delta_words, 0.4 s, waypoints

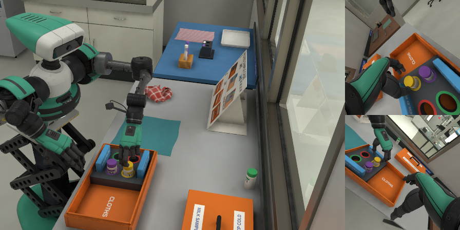R -316 779 881, 1 100 0, 100 -1 -5, 96, tips 15 -12 123, 21 106 124, 4 106 125, -13 107 122, -28 104 102. L -131 887 1034, 2 100 -1, 17 1 98, 46, tips 15 -16 124, 24 -77 125, 6 -77 125, -10 -41 66, -21 -39 59. Base. Camera 1014, 2 55 83, 100 -4 0

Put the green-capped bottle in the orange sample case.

R right 0 L up 3 away 1 tipaway 0 open 1t500500500i500500500m500500500r500500500l501500500 B500500500
